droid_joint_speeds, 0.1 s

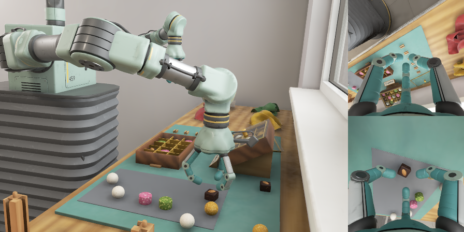R joints 98 31 -120 66 -96 83 -65, 613 -272 51, 0 0 -100, -32 -95 0, 47, tips 0 -32 132, 27 15 132, -27 16 132. L joints 102 70 -78 124 157 -135 12, 362 346 230, 1 0 -100, 8 100 0, 15, tips 0 15 147, 14 -8 147, -13 -8 147. Torso joints 319. Base. Camera 676 -999 384, -22 95 -22, 97 23 4

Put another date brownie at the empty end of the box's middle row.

[-0.01, 0.00, 0.00, -0.02, 0.00, 0.00, -0.01, 0.67, 0.000, 0.000, 0.000, 0.000, 0.000, 0.000, 0.000, 0.000, 0.000, 0.00, 0.00, 0.00, 0.00, 0.00, 0.00, 0.00, 0.89, 0.000, 0.000, 0.000, 0.000, 0.000, 0.000, 0.000, 0.000, 0.000, 0.000, 0.000, 0.000, 0.00]
